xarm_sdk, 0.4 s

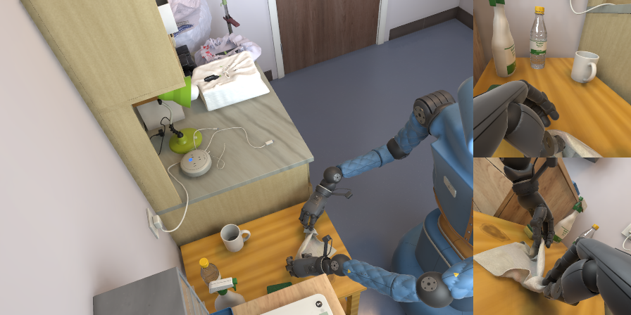R 594 -241 548, 36 21 -91, 79 46 41, 0, tips 14 41 124, 24 51 125, 6 53 125, -13 48 121. L 697 -133 547, 2 -67 -74, -100 -3 0, 25, tips 17 -26 123, 25 -68 124, 6 -67 124, -14 -66 121. Camera 857 520 1914, -5 -67 -74, -94 28 -19
right.set_servo_cartesian([594.3, -241.3, 547.7, 155.7, 0.0, 120.0])
right.set_gripper_position(0)
right.move_thumb(14.3, 40.7, 124.2)
right.move_index(23.8, 50.9, 125.1)
right.move_middle(5.6, 52.9, 125.5)
right.move_ring(-12.7, 47.9, 120.5)
left.set_servo_cartesian([696.6, -133.4, 546.8, 179.9, -42.0, -87.9])
left.set_gripper_position(219)
left.move_thumb(16.9, -26.1, 123.2)
left.move_index(25.4, -67.9, 124.5)
left.move_middle(5.6, -66.8, 124.2)
left.move_ring(-14.3, -65.7, 120.9)

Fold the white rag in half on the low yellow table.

right.set_servo_cartesian([594.5, -241.4, 547.8, 155.7, 0.0, 120.1])
right.move_thumb(19.5, 64.8, 114.5)
right.move_index(23.0, 36.7, 119.5)
right.move_middle(5.6, 45.8, 121.4)
right.move_ring(-12.2, 47.9, 120.5)
left.set_servo_cartesian([696.1, -133.8, 546.7, 179.8, -42.0, -87.9])
left.set_gripper_position(222)
left.move_thumb(17.0, -26.1, 123.3)
left.move_index(24.9, -67.7, 124.3)
left.move_middle(5.6, -68.1, 123.9)
left.move_ring(-14.6, -66.9, 120.8)
